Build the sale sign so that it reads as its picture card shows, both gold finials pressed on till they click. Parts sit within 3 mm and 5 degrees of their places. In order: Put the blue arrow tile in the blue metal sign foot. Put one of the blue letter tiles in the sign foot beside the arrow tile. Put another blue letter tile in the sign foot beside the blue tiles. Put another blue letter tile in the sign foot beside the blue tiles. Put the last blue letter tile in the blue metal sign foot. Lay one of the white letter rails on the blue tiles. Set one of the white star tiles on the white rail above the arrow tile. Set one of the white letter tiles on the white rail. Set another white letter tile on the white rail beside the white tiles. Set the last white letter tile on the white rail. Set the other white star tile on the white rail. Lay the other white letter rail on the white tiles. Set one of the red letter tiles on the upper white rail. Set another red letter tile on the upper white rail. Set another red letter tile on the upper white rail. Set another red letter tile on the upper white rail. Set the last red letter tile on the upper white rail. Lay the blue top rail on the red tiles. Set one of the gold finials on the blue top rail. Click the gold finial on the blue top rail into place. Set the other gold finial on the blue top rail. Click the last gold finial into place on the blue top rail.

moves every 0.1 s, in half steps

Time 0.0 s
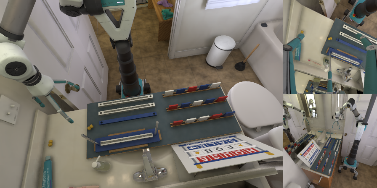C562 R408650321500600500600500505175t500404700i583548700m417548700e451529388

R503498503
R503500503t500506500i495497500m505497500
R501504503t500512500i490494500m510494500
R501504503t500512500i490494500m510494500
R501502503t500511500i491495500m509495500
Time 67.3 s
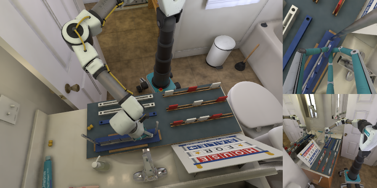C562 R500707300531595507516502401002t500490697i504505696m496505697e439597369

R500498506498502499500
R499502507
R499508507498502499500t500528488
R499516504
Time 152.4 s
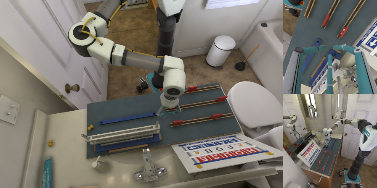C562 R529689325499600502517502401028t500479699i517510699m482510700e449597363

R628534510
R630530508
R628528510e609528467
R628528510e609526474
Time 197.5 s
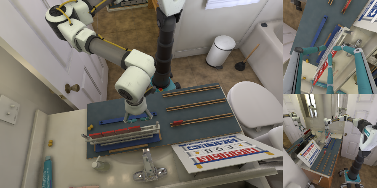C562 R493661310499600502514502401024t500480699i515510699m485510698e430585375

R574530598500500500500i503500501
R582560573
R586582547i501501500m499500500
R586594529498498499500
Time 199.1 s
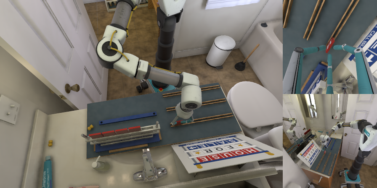C562 R546709319499600500515500401027t500480699i517510699m483510699e468608357

hold
hold
hold
R502516501
R502534501
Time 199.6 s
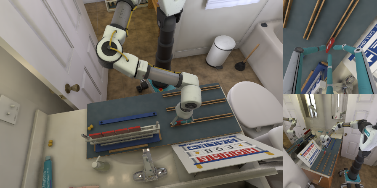C562 R546710319500600500515500401027t500480699i517510699m483510699e468608357

R499546502
R499544502
R500530503
hold
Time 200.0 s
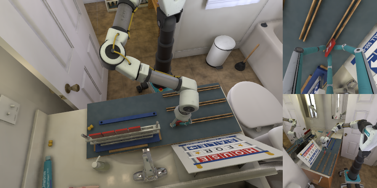C562 R546718318500600500515500401027t500480699i517510699m483510699e469612358

hold
Rt500502500i498498500m502499500
Rt500504500i496497500m504498500
Rt500504500
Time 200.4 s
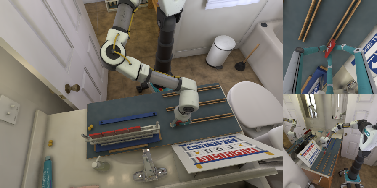C562 R546718318500600500515500401023t500482699i515509699m485509699e469613358

Rt500504500i496498500m503498500
Rt500504500i496498500m503498500
Rt500504500m503498500
Rt500505499i493496498m506496498
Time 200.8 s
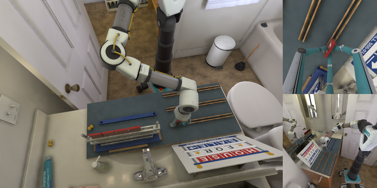C562 R546718318500600500515500401013t500487699i511507699m488507699e469613358

Rt500519492i476486488m524486489
R502494501t500531485i462477477m538478478
R502474501i471480482m530480482e491482498
R499448502t500526489i475480485m525481485
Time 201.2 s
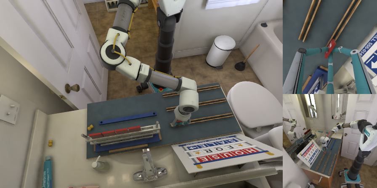C562 R546717318500600500515500401002t500491697i503505697m496505697e469612357

R486416507t500524490i477480487m526482485
R468396512i478480487
R441394520t500523491i479480488m525482486
R418402525t500522491i480481488m524483486
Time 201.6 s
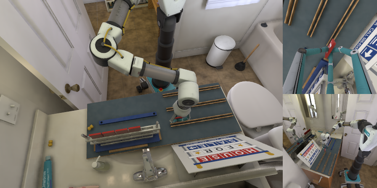C562 R541702320500600500515500401002t500490698i504505697m496505697e461604358

R405410525m523483487
R400416522503498500500t500521492i482482490m521484488e407448541
R399416514
R397418507t500520492i483482490m520484488
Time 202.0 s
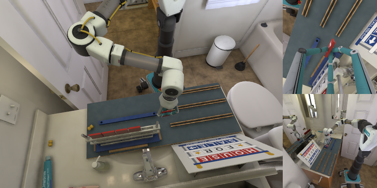C562 R523687323500600500516500401000t500493697i505502697m498503696e444595366

R398416497i477488489m519488490
R400418488t500495503i504506503m492504504
R409422467
R423430445
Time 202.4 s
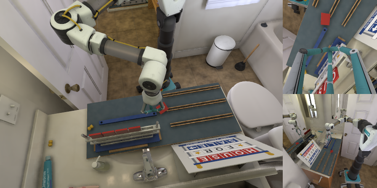C562 R505672320501600500516500401004t500491699i508504699m493504698e431589374

R452450414502500501500
R483472396e545492460
R501490422
hold
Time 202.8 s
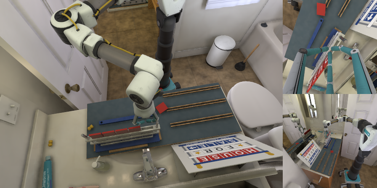C562 R499666305501600502516502401009t500489700i510505700m491506699e436587370

hold
R499496504499500502500
hold
hold
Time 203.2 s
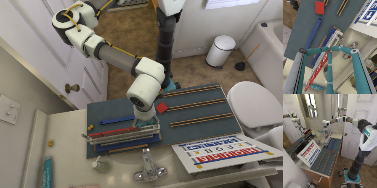C562 R499666304500600501516501401009t500489700i510505700m491506699e437587370

hold
hold
R501498527
R503502549t500497500i502501500m498501500
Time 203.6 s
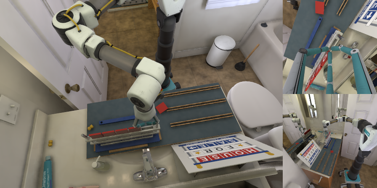C562 R499667304500600501516501401009t500489700i510505700m491506699e436587370

R508512580499502502500t500492500i507504500m493504500
R517526601497504503500t500487500i511507500m488506500
R533546607494506508500t500484500i514508500m486508500
R546562600492510512500t500483500i515509500m485509500
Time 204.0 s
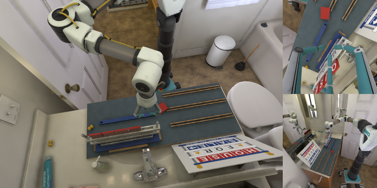C562 R501671319498600499514500401035t500475700i521512700m479512699e431588375

R558574586491512513500t500483500i515509500m485509500
R564582579491514513500t500485500i514508500m486508500
R565584574488514514500t500490500e547538466
R564588573488512514500m495503500
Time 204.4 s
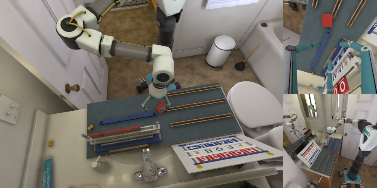C562 R510683332490599495507496400072t500457700i537521700m463521699e437594371

R558592565488512514500
R551600557491510511500
R539608544492508509500
R527610533495506506500
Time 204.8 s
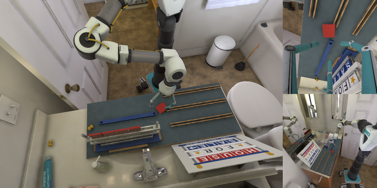C562 R520703343480597489500489401078t500454700i539523700m460523699e448605365

R514594520e532546496
R507572511
R502540504
R500518503
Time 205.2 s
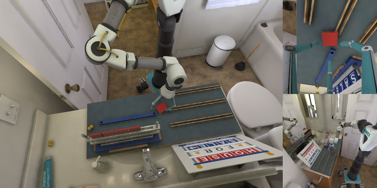C562 R522717345478597489499488401078t500454700i539523700m460523699e454612364

hold
hold
hold
R500510503500498500500
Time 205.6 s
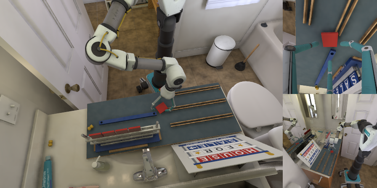C562 R522718345479597488499488401078t500454700i539523700m460523699e454612364

R500522503500494500500
R500530503
R502530501
R502526501499498502500
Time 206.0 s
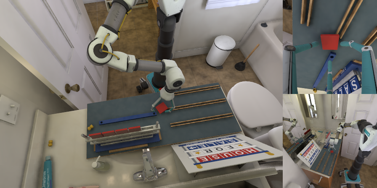C562 R522724345479597488502488401078t500454700i539523700m460523699e454615365

R499522502
R500514503
hold
hold
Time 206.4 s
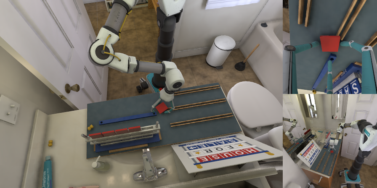C562 R521726345478597487502488401078t500454700i539523700m460523699e455616365

Rt500503500i497499500m502498500
Rt500505500i495497500m504497500
Rt500505500
Rt500505500i496498500m504498500
Rt500506499i493496498m507496499
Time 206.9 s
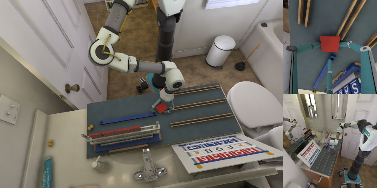C562 R521726345479597487502488401068t500460700i534520700m464520699e455616365

Rt500518496i478487494m522488495
R499498504t500501500i500499500m501500500
R494498516500494500500
R489498528500488500500t500498501i506497501
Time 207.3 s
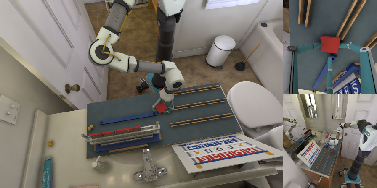C562 R521726345479597487503488401060t500462699i532520700m471517699e455616365

R491498532498478499500
R494498529498472499500i501498500
R497500521500466500500e485492505
R501500517500464500500t500501500e489486501
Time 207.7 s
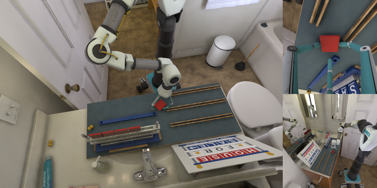C562 R520726350481597484518487403064t500461700i535519700m468519699e452616367

R504500511500464500500i499499500e490490502
R505500510500464500500
R505500507500464500500i498499500
R506498508500462500500t500502499i498499499
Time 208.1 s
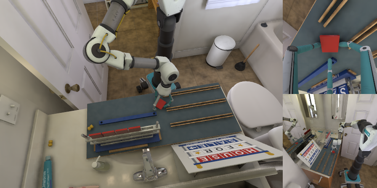C562 R521727351485597480540487409064t500461700i534519700m468519699e451615367

R508498506500462500500i498499499
R510498506500464500500t500502500
R512498505500464500500
R513498503500464500500
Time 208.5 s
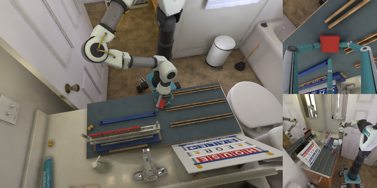C562 R523727351490597477559487420063t500462700i534520699m468519699e449614367

R513498503500464500500i498498500e497488497
R515498505500464500500
R517498504500462500500
R520498504500464500500i498498500
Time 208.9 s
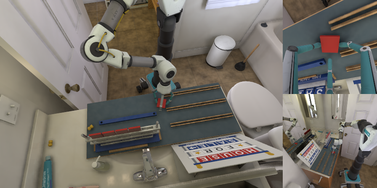C562 R525727351496597476576488436063t500462700i533519699m468519699e449612367

R520498504500464500500
R525498505500464500500i498498500
R530498505500464500500
R537498503500468500500
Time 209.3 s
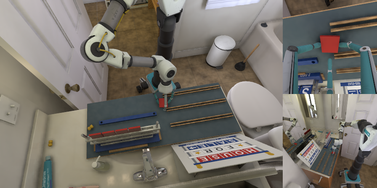C562 R529727352500597476587488452063t500462700i533519700m468519699e450612366

R544498501500476500500
R547498501500484500500e533500483
R548498502
R546498502t500502499
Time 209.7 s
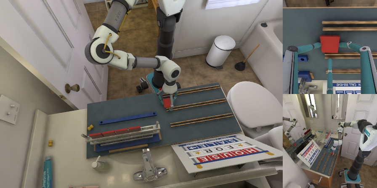C562 R538727352504597476593488465063t500462700i533519700m468519699e456612363

R533498502i498498499
hold
hold
Rt500502500
Ri499497500
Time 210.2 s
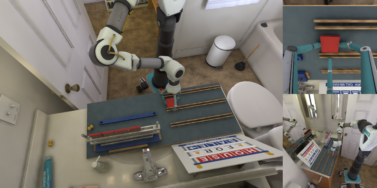C562 R542727352504597476593488465063t500462699i533519699m468519699e459613362

hold
Rt500499500i502499500m497502500
Rt500496500i504500500m495503500
Rt500495500i504501500
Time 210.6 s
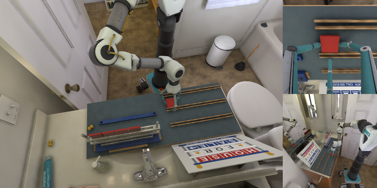C562 R542727352504597476593488465067t500460699i534519699m465520699e459613362

Ri504501500
R500496503i504502500
R502482501
R502466504497500500500t500503500i498499500m502499500
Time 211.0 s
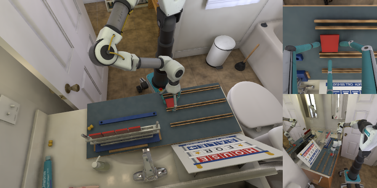C562 R541726352504597476593488465073t500457699i538521699m463522699e459613362

R500452518491500498500t500508500i491496500m507496500
R496448539484500497500t500512500i489495500m510494500
R490462558476500498500t500512500i490495500m510494500e480516514
R490480567471500497500t500512500i490494500m510494500e491532516
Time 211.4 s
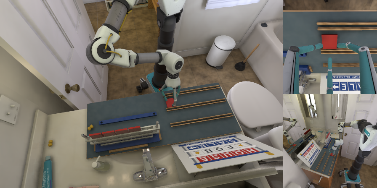C562 R541718356505595468593484466050t500469699i528516699m472516699e456613363

R494498563473500495500t500501500i499500500m501499500
R497504550477500496500t500517495i478487493m522487493
R498506530t500502500i498499500m501499500
R500502516t500502501i498499501m501499501
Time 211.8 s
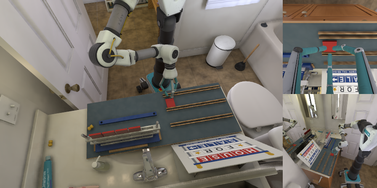C562 R540718364507589455592477469017t500483697i512507696m488507696e457620366

Rt500508499i490494498m510494498
Rt500527490i467481485m533481485
Rt500497501i504502501m497502501
hold
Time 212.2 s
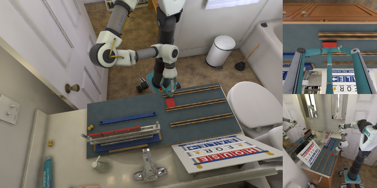C562 R540719364507589455592477469000t500492695i505501694m495501694e457620366

hold
R500516503500498500500m494504502
R499534502500496500500i501501501
R497544503
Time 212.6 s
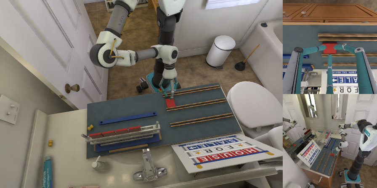C562 R540721365508589455593477470030t500479699i519510699m481511699e457621366

R499538502
R503528497
R506514490502502501500
R505498488509504502500e501482490
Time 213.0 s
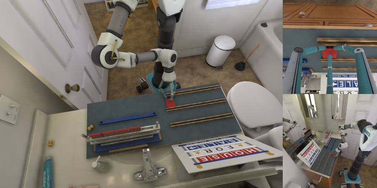C562 R539727364507589455593477470029t500479699i517511699m481511699e458623367

R505484488516502503500i502500500e495466485
R503474487523502504500
R503468484527500505500
R504466480532500506500t500501500i500502500
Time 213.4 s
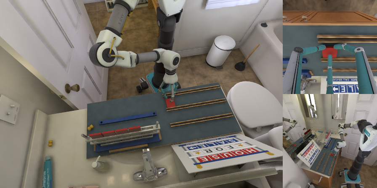C562 R540725363505594465593482467031t500478699i519510699m481511699e458617364

R504466477533500504500
R506466474533500504500i499502500
R506470471532500506500t500502500
R507472467532500506500i498502500
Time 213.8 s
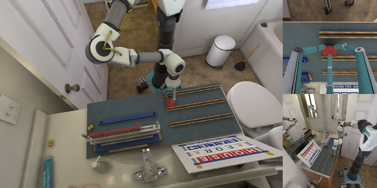C562 R540719360502599487593494464032t500477700i520510699m481511699e457608361

R507476464532500506500t500503500
R507478461533500504500i497502500e521458481
R507484458533500504500
R508488457532500506500
